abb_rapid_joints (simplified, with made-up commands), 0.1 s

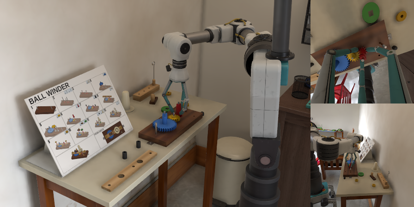R joints 75 77 -74 124 -95 90 29, 379 -293 61, 0 0 -100, -95 -30 0, 31, tips 0 -22 199, 19 11 199, -19 11 199. Torso joints 300. Base. Camera 63 1324 869, 23 -88 -43, -97 -25 1
MoveAbsJ [75.0,76.8,-74.0,123.9,-95.4,90.2,28.8], v10, fine, tool0;
g_MoveTo 31.3;
Set_thumb [0.0,-22.0,199.4];
Set_index [18.9,11.1,199.2];
Set_middle [-19.4,10.8,199.4];
Set_torso [300.4];
Set_base [0.0,0.0,0.0];

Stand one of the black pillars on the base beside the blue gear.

MoveAbsJ [76.2,77.0,-72.9,124.1,-93.9,91.9,28.8], v50, fine, tool0;
Set_thumb [0.0,-21.2,199.3];
Set_index [18.7,10.9,199.2];
Set_middle [-19.7,10.8,199.4];
Set_base [-0.1,0.0,0.0];
